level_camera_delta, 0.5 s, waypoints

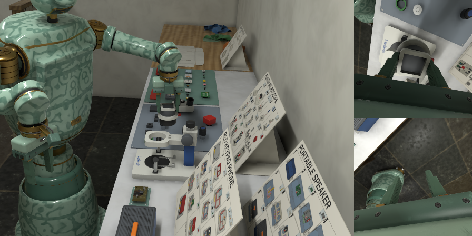R -336 589 844, 0 100 0, -45 0 -89, 53. L -16 619 1326, 1 100 1, 99 -1 11, 57. Base. Camera 826, 1 44 90, 100 -3 0

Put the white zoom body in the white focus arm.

R500500500500500500501 L464513427499516500490 B500500500
